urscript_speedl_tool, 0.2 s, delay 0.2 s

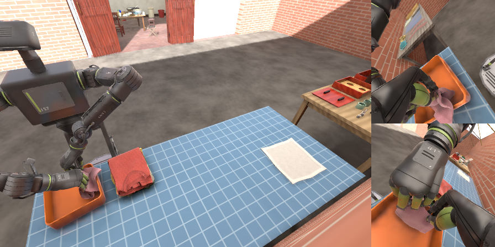R -461 704 371, 2 99 14, 83 -10 55, 1, tips 16 35 124, 21 52 126, 3 52 126, -13 47 122, -28 49 110. L -505 702 443, 11 99 -5, 83 -6 56, 1, tips 12 -37 125, 20 -52 126, 5 -53 126, -14 -49 122, -28 -49 109. Base. Camera 1607, 0 68 74, 100 0 0

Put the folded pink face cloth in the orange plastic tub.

speedl(in_tool([-0.001, -0.025, 0.007, -0.04, 0.00, -0.02]), a=5) # right
rq_move(255) # right
set_thumb([0.000, 0.000, 0.000]) # right
set_index([0.000, 0.000, 0.000]) # right
set_middle([0.000, 0.000, 0.000]) # right
set_ring([0.000, 0.000, 0.000]) # right
set_little([0.000, 0.000, 0.000]) # right
speedl(in_tool([-0.001, -0.024, 0.007, 0.00, 0.00, 0.00]), a=5) # left
rq_move(255) # left
set_thumb([0.000, 0.000, 0.000]) # left
set_index([0.000, 0.000, 0.000]) # left
set_middle([0.000, 0.000, 0.000]) # left
set_ring([0.000, 0.000, 0.000]) # left
set_little([0.000, 0.000, 0.000]) # left
set_base([0.000, 0.000, 0.00])
